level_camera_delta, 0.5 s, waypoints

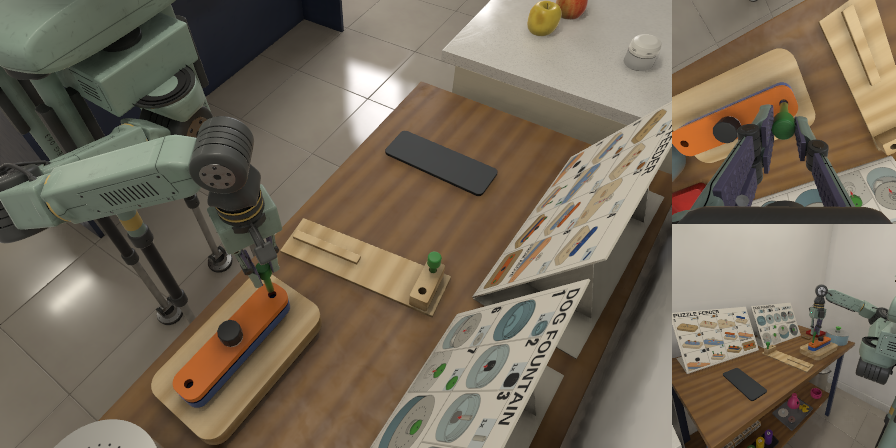R -167 674 434, 0 100 0, 88 0 48, 22. Base. Camera 1689, -6 80 60, 100 8 0

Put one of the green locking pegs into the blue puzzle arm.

R500532499500500500495
